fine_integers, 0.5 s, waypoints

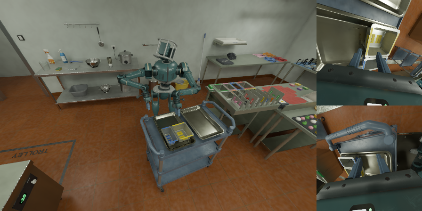R 476 -249 1046, 40 10 -91, -89 -20 -42, 42. L 570 36 1023, 41 9 -91, 89 19 42, 42. Base. Camera 1423 -300 1882, -76 12 -64, 14 99 3
47640,-24858,104595,-21679,17390,-3721,4190,57001,3576,102271,17732,22045,4857,4208,0,0,0

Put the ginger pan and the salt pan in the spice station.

47561,-24818,104656,-21676,17386,-3744,4190,56925,3615,102325,17721,22032,4858,4208,1651,-1277,-15
